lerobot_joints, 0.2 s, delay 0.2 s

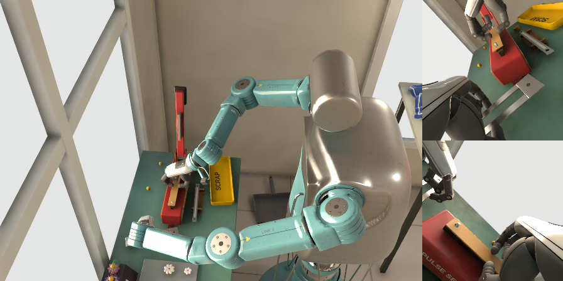R joints 74 28 -92 99 25 -73 82, 547 -97 869, 9 -3 -100, 100 0 9, 8, tips 17 29 106, 18 59 107, 6 44 67. L joints 70 11 -73 33 104 -56 -65, 599 92 813, -6 -4 -100, -33 94 -2, 18, tips 16 -24 106, 17 -69 108, 6 -45 63. Torso joints 319. Base. Camera 309 914 2119, 8 -71 -70, -99 -11 0
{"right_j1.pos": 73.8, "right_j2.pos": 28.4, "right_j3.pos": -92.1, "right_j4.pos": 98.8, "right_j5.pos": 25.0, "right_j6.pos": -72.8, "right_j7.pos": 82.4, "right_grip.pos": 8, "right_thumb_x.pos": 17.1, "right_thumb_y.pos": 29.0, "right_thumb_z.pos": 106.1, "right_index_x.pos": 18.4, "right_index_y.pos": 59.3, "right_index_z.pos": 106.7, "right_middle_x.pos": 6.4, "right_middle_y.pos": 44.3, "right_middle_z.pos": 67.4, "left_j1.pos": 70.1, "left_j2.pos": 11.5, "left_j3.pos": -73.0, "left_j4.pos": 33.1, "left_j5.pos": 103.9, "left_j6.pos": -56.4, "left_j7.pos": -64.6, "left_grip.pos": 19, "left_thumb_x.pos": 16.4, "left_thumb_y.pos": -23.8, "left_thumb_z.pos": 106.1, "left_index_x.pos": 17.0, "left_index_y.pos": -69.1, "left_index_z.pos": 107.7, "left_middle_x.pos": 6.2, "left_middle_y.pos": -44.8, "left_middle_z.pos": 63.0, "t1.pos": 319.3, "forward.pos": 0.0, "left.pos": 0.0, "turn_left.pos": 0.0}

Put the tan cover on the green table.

{"right_j1.pos": 74.0, "right_j2.pos": 28.4, "right_j3.pos": -91.9, "right_j4.pos": 98.8, "right_j5.pos": 25.3, "right_j6.pos": -72.9, "right_j7.pos": 82.1, "right_grip.pos": 7, "right_thumb_x.pos": 17.3, "right_thumb_y.pos": 29.9, "right_thumb_z.pos": 105.4, "right_index_x.pos": 18.7, "right_index_y.pos": 59.1, "right_index_z.pos": 106.1, "right_middle_x.pos": 6.4, "right_middle_y.pos": 44.4, "right_middle_z.pos": 67.4, "left_j1.pos": 70.1, "left_j2.pos": 11.4, "left_j3.pos": -73.0, "left_j4.pos": 32.9, "left_j5.pos": 104.0, "left_j6.pos": -56.4, "left_j7.pos": -64.7, "left_grip.pos": 3, "left_thumb_x.pos": 16.7, "left_thumb_y.pos": -29.8, "left_thumb_z.pos": 104.2, "left_index_x.pos": 18.2, "left_index_y.pos": -61.2, "left_index_z.pos": 105.1, "left_middle_x.pos": 6.2, "left_middle_y.pos": -44.8, "left_middle_z.pos": 62.9, "t1.pos": 319.3, "forward.pos": 0.1, "left.pos": -0.2, "turn_left.pos": 0.0}
